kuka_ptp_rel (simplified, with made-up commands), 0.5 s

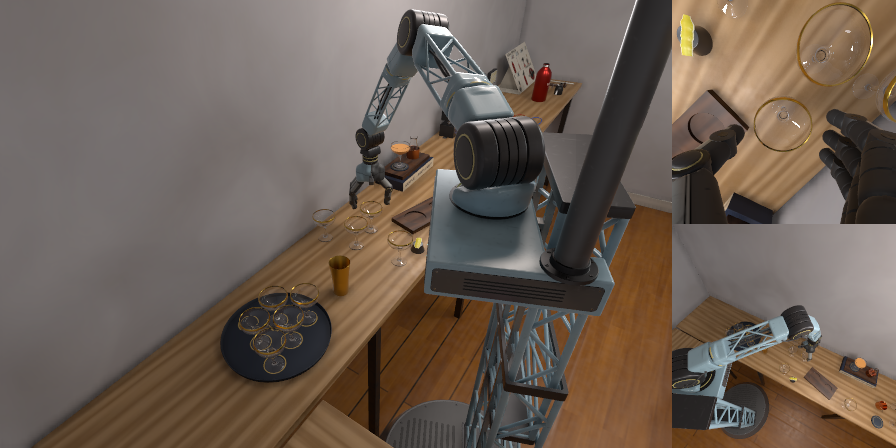R joints 68 70 13 85 -26 29 -50, 424 -624 148, -1 0 -100, 99 17 -1, 107, tips 0 -66 176, 30 64 178, 0 64 178, -30 64 178. Torso joints 924. Camera 172 817 1072, 22 -79 -58, -97 -24 -5

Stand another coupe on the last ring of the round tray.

PTP_REL {A1 -0.42, A2 3.52, A3 -0.64, A4 -2.55, A5 -0.19, A6 -1.13, A7 -0.12}
GRIP(86.8)
SET_thumb({thumb_x 0.0, thumb_y 11.2, thumb_z -0.1})
SET_index({index_x 0.0, index_y -12.6, index_z 0.1})
SET_middle({middle_x 0.0, middle_y -10.8, middle_z 0.0})
SET_ring({ring_x 0.0, ring_y -12.1, ring_z 0.1})
